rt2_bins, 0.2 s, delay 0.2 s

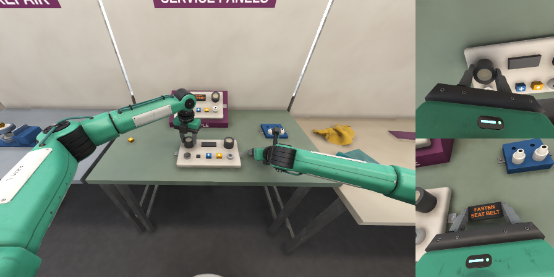R 637 -240 16, 77 4 -64, 6 -100 1, 77. L 671 89 52, -1 0 -100, -32 -95 0, 48. Base. Head 0 40. Camera 141 -1 514, 76 0 -64, 0 -100 0

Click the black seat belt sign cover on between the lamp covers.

0 128 128 128 128 128 128 100 128 127 128 128 128 127 117 128 128 128 128 128
